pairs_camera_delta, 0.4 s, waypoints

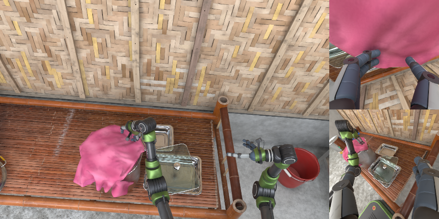R 371 198 1479, -70 -16 70, 71 -32 63, 126, tips 0 -75 146, 12 74 147, -12 74 147. L -197 158 1708, -20 49 85, -88 -47 6, 59, tips 0 58 146, 12 -16 146, -12 -18 146. Camera 1783, 7 -59 -80

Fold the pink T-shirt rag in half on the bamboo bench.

R: position x=+0 y=+0 z=+0 rotation rx=+0.1 ry=+0.0 rz=+0.0 | L: position x=+8 y=-8 z=-17 rotation rx=-1.8 ry=+2.3 rz=-1.9 grip=+1 thumb thumb_x=+0 thumb_y=+0 thumb_z=+0 index index_x=+0 index_y=-2 index_z=+0 middle middle_x=+0 middle_y=-1 middle_z=+0
